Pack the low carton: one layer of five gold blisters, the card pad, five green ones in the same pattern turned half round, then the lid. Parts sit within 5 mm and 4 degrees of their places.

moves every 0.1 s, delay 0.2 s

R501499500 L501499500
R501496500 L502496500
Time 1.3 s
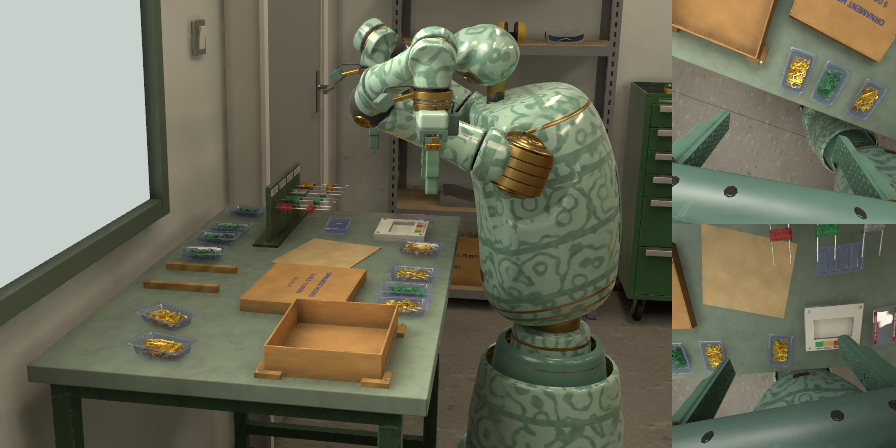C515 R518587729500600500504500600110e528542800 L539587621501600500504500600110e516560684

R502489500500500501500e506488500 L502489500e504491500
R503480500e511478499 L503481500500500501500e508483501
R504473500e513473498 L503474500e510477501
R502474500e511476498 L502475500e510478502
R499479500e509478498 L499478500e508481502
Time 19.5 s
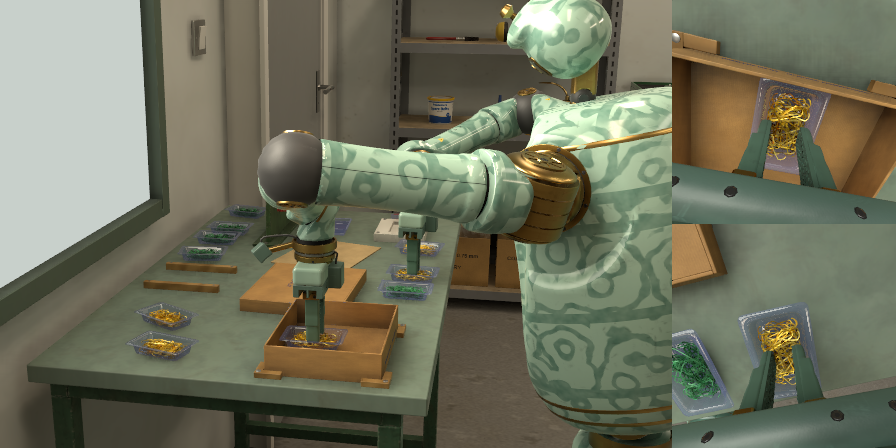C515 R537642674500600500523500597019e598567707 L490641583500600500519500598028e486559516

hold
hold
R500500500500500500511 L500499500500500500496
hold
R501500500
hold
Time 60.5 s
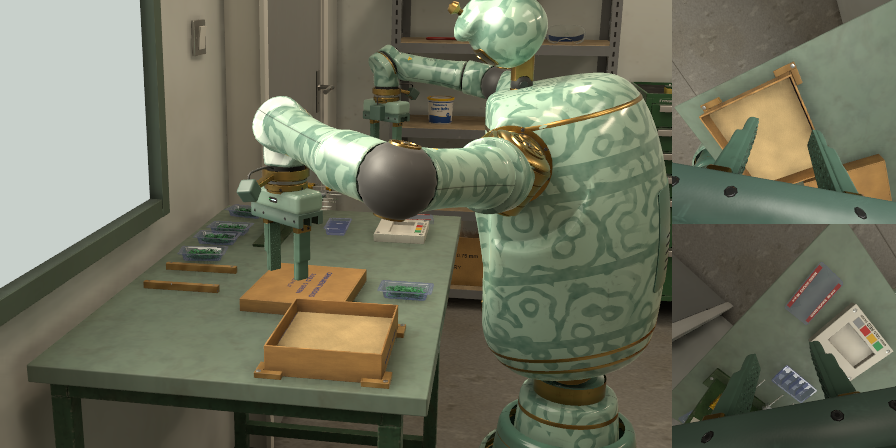C515 R528605793500600500575500433054e592559760 L480609567500600500434500575054e516560504

B500496529
B500494540
B500493551
B500492560
B501491568
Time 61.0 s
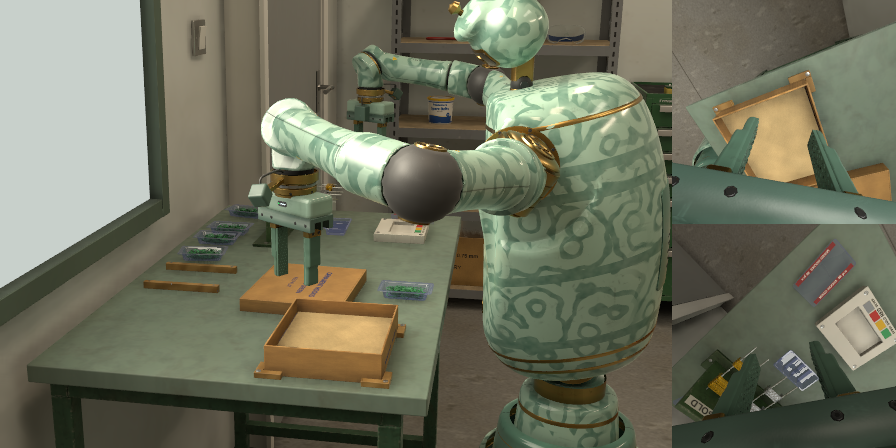C515 R516604789499600500579501439054e582559760 L485609559500600500428500570054e526559499

B501489574
B501489578
B500489580
B500489581
B501489579
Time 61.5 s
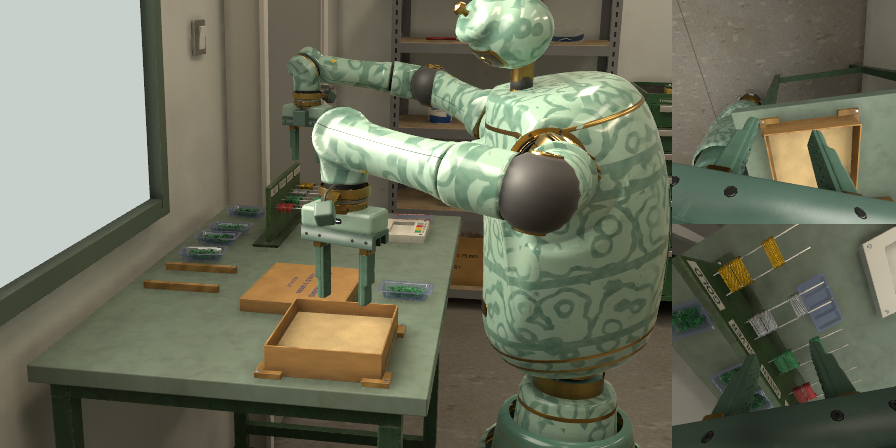C515 R477605767500600500592500461054e548559755 L504609536500600500413500550054e558560489

B501489575
B501490570
B500492563
B500493554
B500494544
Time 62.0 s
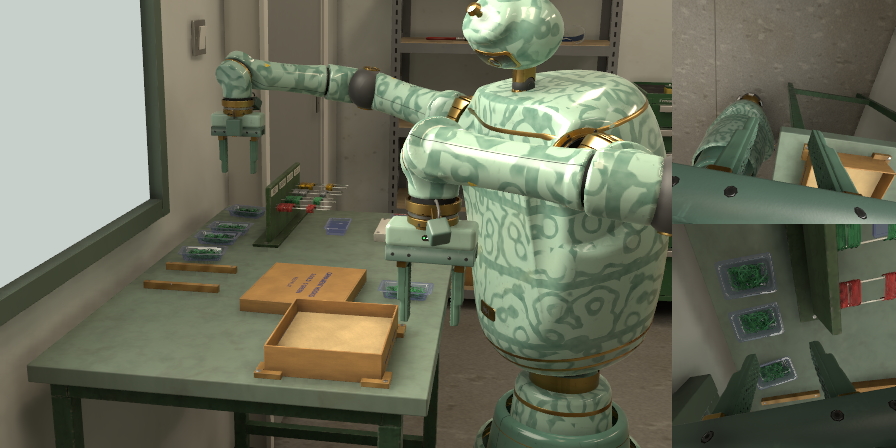C515 R441605731500600500599500488054e513559740 L531609517500600500403500524054e597560487

B500495533
B500497521
hold
hold
hold
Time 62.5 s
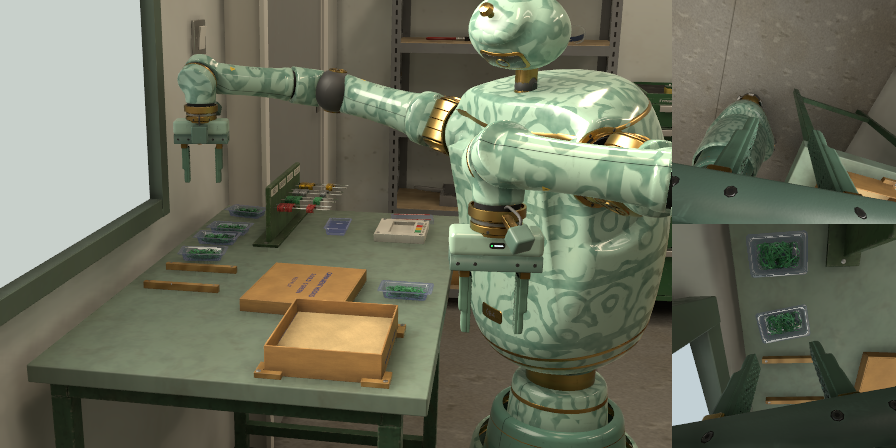C515 R427604709500600500600500503054e497559728 L548609511500600500400500509054e617560490

hold
hold
R501510501
R501522502
R501536502
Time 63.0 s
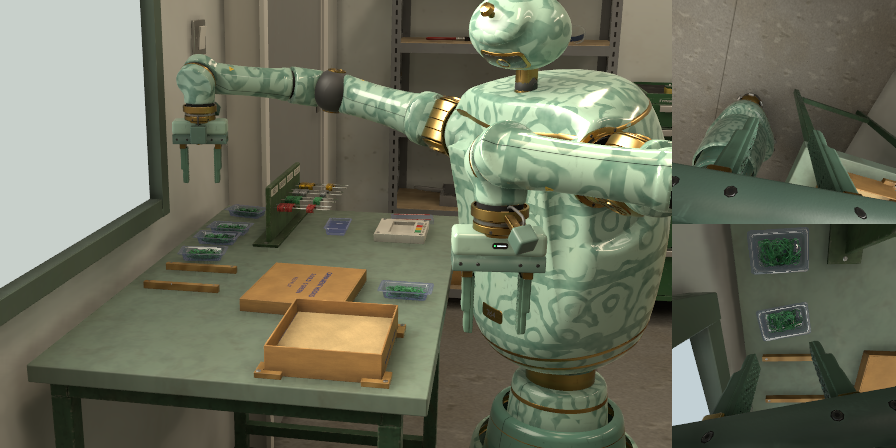C515 R427604709500600500600500503054e497559728 L548609511500600500400500509054e617560490

R501545503
R502550503500501500500
R502547502
R502537501
R501526501
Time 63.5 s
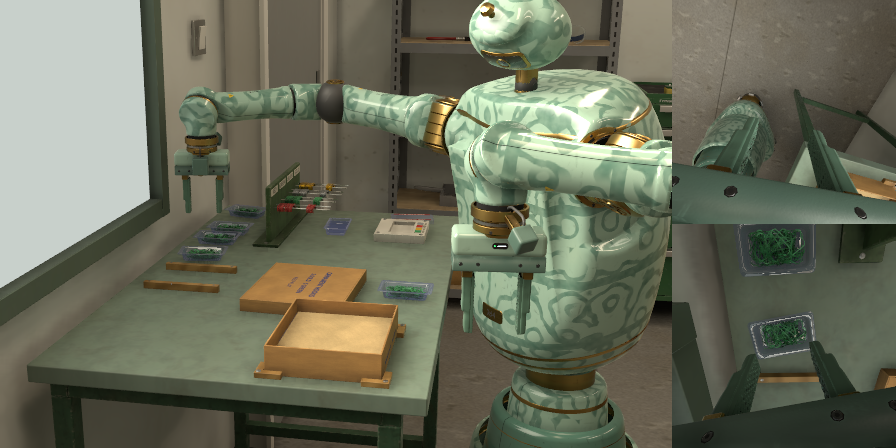C515 R428624710500600500600500502054e497566730 L548609511500600500400500509054e617560490

R500513501
hold
hold
R501499500
hold
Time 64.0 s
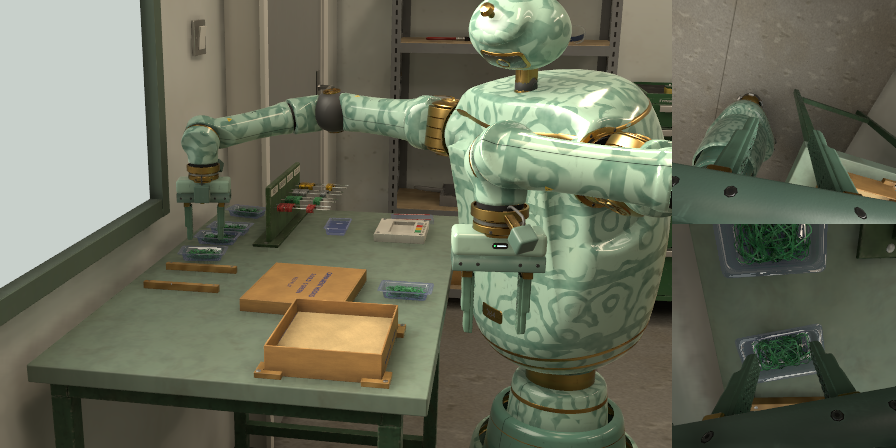C515 R428636710500600500600500502054e497570729 L548609511500600500400500509054e617560490

R500501499
R499506495500501500500
R497513490500503499500
R498515492
R499513496499501500500
R500507499
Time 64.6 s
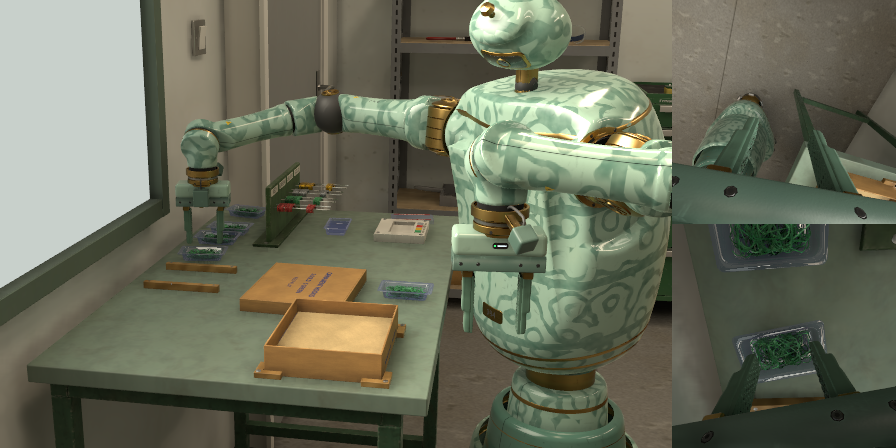C515 R427638708500600500600500500054e495570728 L548609511500600500400500509054e617559490

hold
hold
hold
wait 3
R501500500500500500513
hold
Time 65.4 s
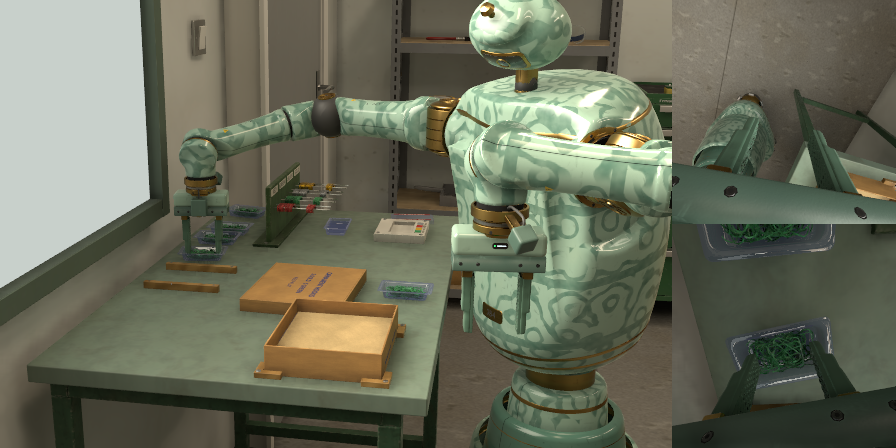C515 R427642707500600499600500499054e495572727 L548609511500600500400500509054e617559490

hold
hold
R500494500
R500481500
R503469493500498500500
R511464477500493500500
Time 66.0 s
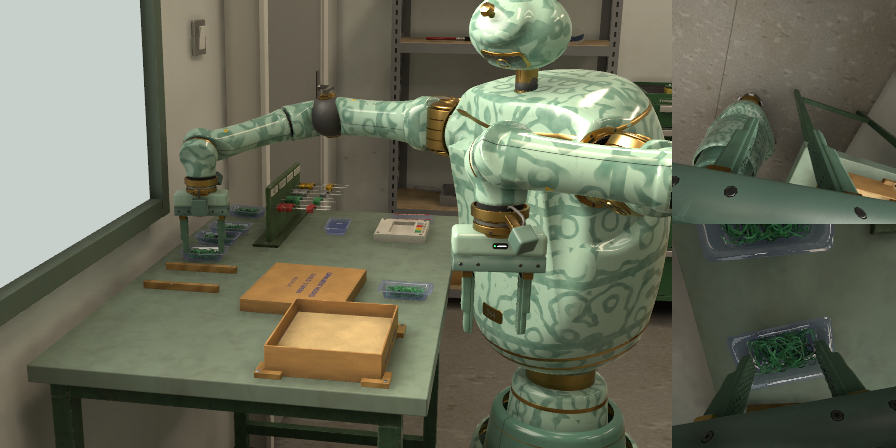C515 R427642707500600500600500499064e495572727 L548609511500600500400500509054e617560490

R518470460500488500500
R524483447500484500500
R527495440500482500500e493494492
R528500438500481499500
R529500437500481499500
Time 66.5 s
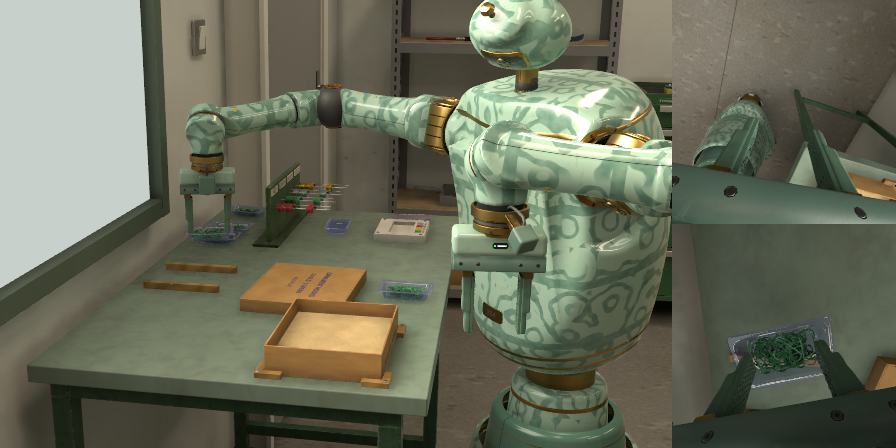C515 R433627692500600500599500514064e496567728 L548609511500600500400500509054e617559490

R529500437500481499500
R529500437499481500500
R528500437499481500500
R528500437499481499500
R529500437499481499500
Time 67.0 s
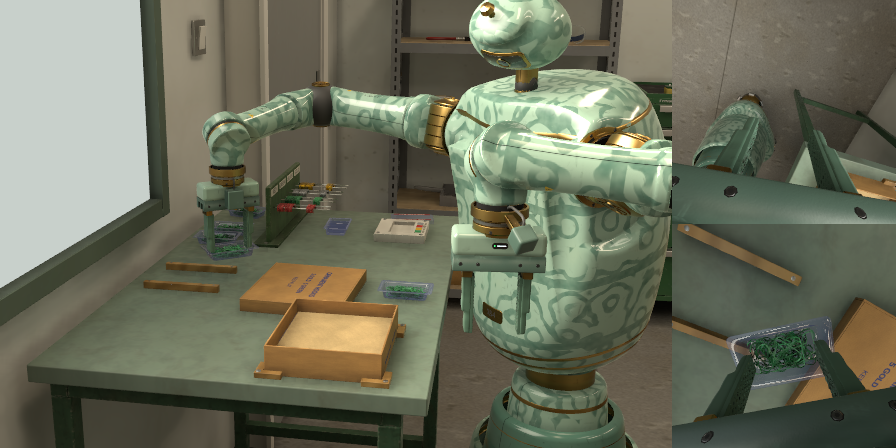C515 R448627660500600501588500547064e489565719 L548609511500600500400500509054e617559490

R529500438499481500500
R528500438499481500500
R528499438500481500500
R528500437500481500500
R528500438499481500500
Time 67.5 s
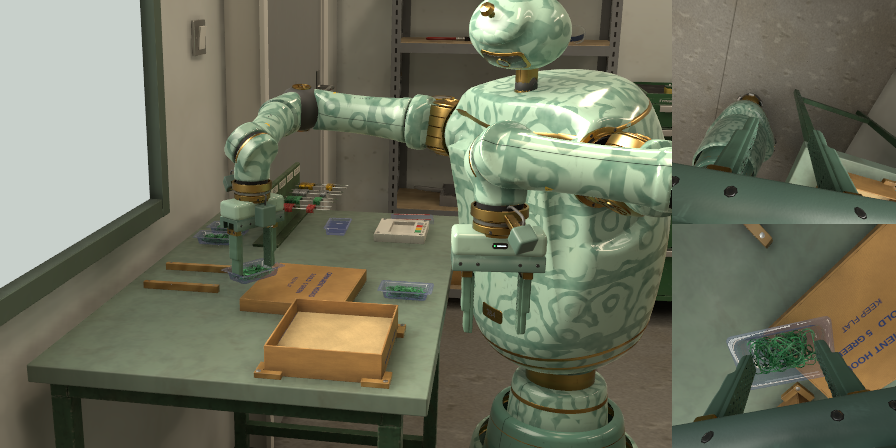C515 R464627624500600500565500576064e478564691 L548609511500600500400500509054e617559490

R528500438499481500500
R528499439499481500500
R527499439499481500500
R525499444499483500500
R519499457499487500500
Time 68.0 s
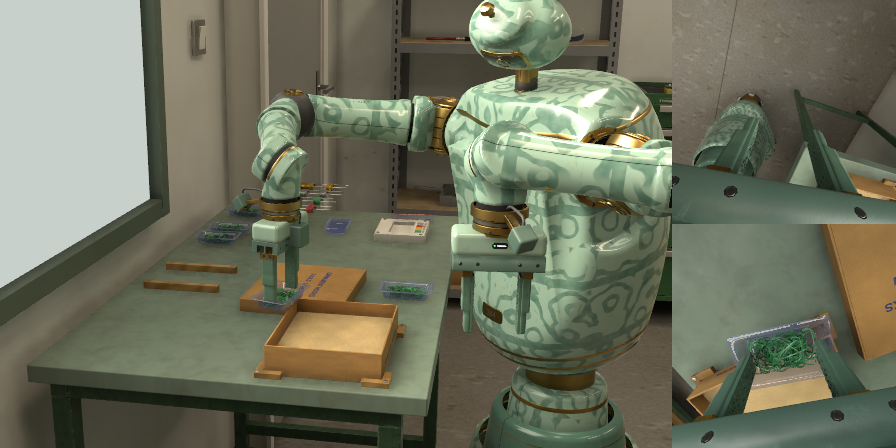C515 R477627595500600501538499592064e477563667 L548609511500600500400500509054e617559490

R512499472499491500500
R505500487
hold
R500499500
hold
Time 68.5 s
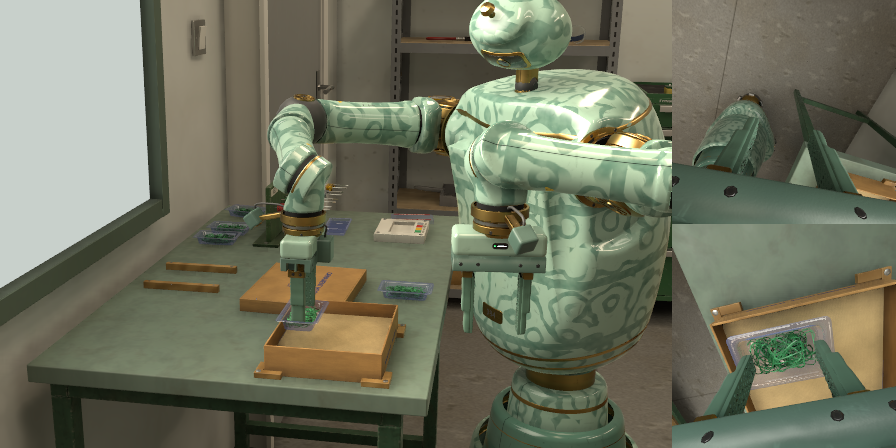C515 R486627576500600500518500598064e482563647 L548609510500600500400500509054e617559490

hold
hold
R497508493
R494516487
R495519488
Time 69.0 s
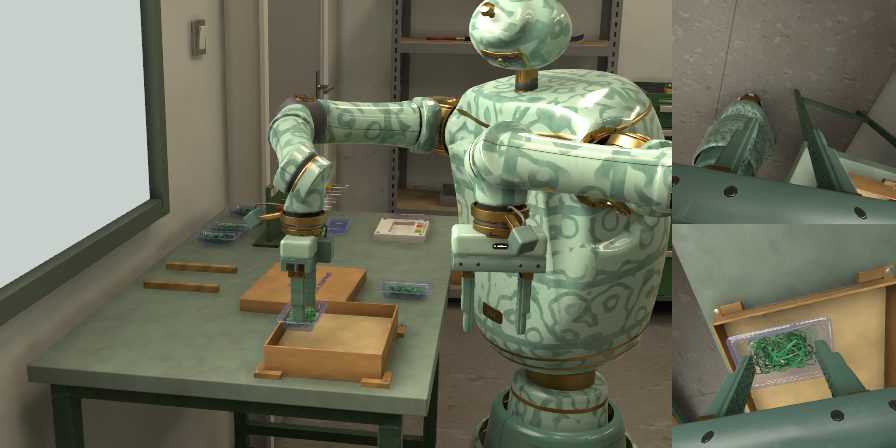C515 R485627575500600500518500598064e482563647 L548609511500600500400500509054e617559490

R497516495
R498510498
R497504498
hold
hold
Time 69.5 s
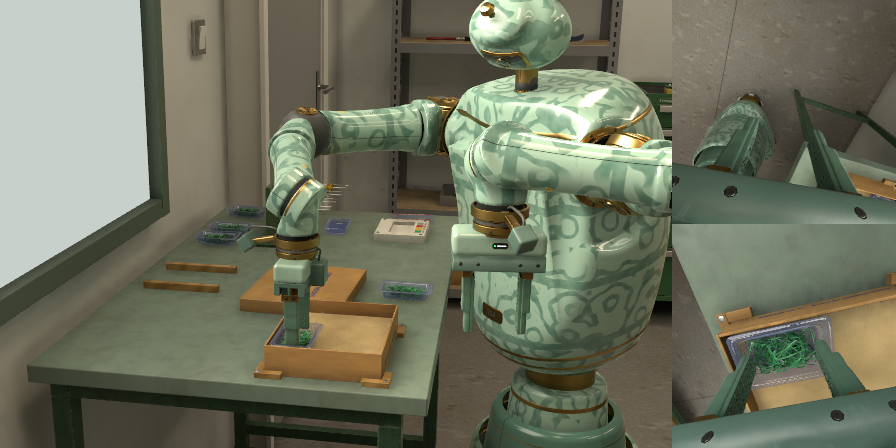C515 R483635571500600500518500598064e484568643 L548609511500600500400500509054e617559490

hold
R500499500500500500496
R500499500
hold
hold
R500497501
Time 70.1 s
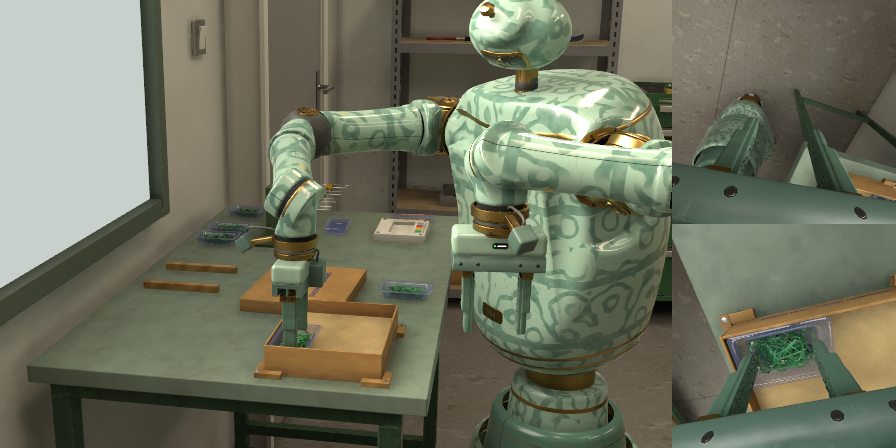C515 R483635571500600500518500598060e484569642 L548609510500600500400500509054e617559490

R499486504500501500500
R498475511500503500500
R491479531500508500500
R485490551500513500500
R480498563500516500500
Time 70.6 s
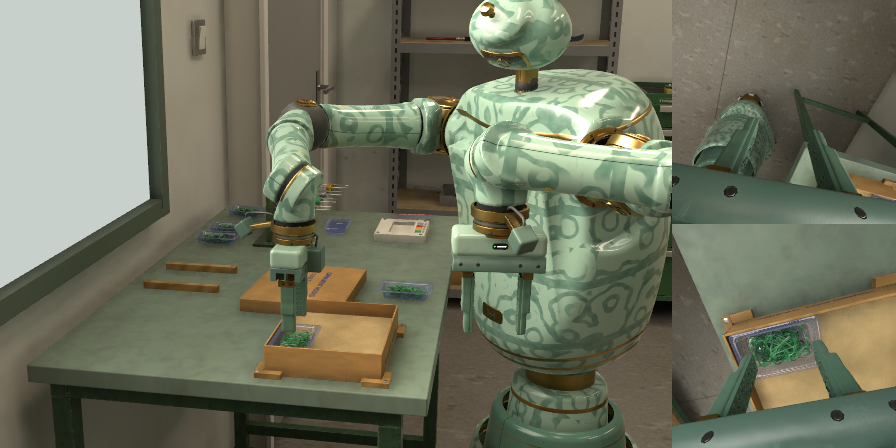C515 R482629574500600500521500598060e483565644 L548609510500600500400500509054e617559490

R480500566500517500500
R481501567501518499500
R481501567501518499500
R480501566501517500500
R480501566501517500500
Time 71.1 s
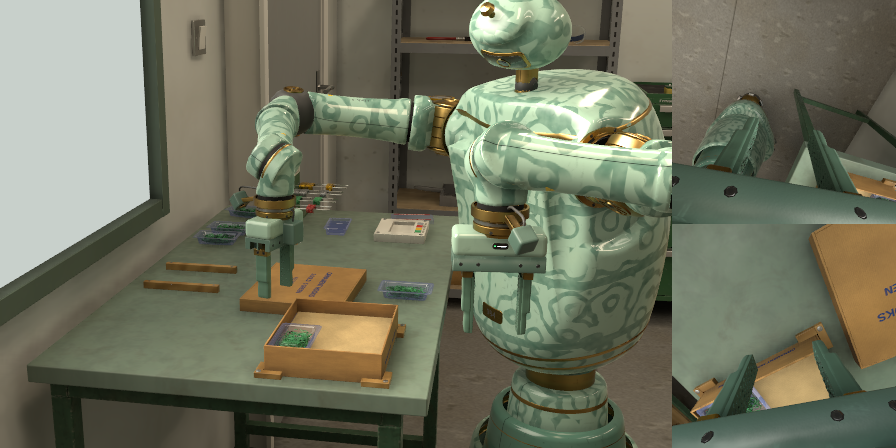C515 R472628606500600499549501587060e477563675 L548609510500600500400500509054e617559490

R480501567501517499500
R480501567501518499500
R480501567501518500500
R480501566501517500500
R480501566500517500500
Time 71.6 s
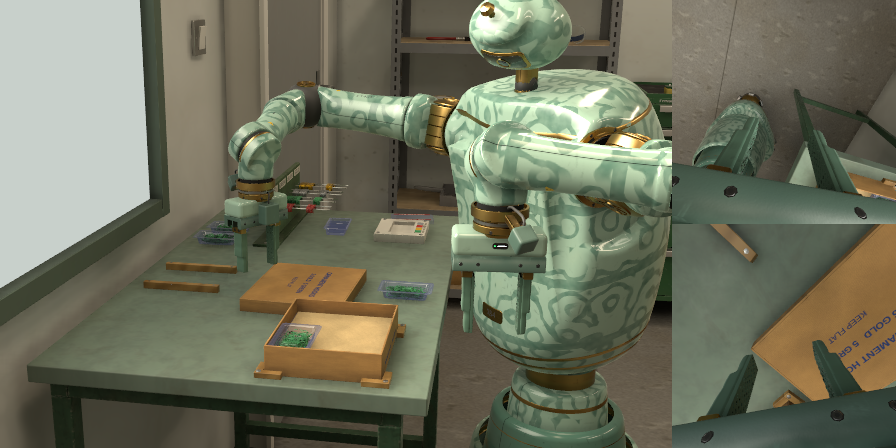C515 R461628640500600499573500568060e482563706 L548609511500600500400500509054e617559490

R480501566500517500500
R480502567501517500500
R480502567501517500500
R480501566501518500500
R480501566501518500500
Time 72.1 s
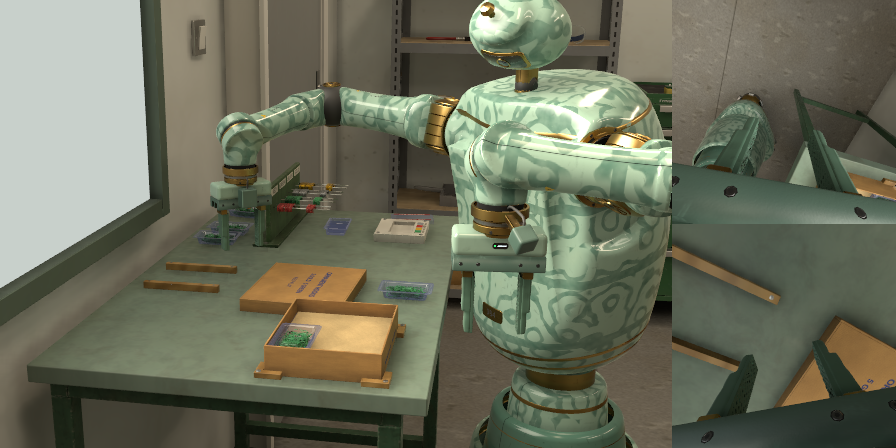C515 R451629674500600499590500543060e496566728 L548609511500600500400500509054e617559490

R480501566501517501500
R479501566501517501500
R479500566501517500500
R480501566501517500500
R480502565501517500500
